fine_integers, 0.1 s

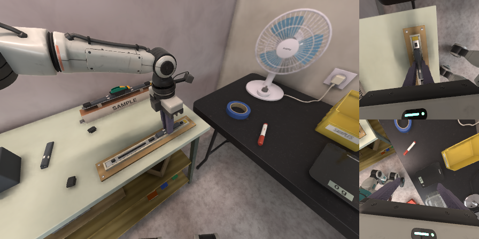R 341 -487 300, 0 0 -100, 0 -100 0, 128. L 493 22 32, 0 0 -100, -83 -56 0, 17. Base. Camera 150 -4 438, 69 -4 -72, -5 -100 0
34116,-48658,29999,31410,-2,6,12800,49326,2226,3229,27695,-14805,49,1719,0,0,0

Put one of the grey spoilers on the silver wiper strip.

34152,-48662,29976,31410,-1,-1,12800,49327,2226,3027,27693,-14804,52,3619,-7,-1,-1
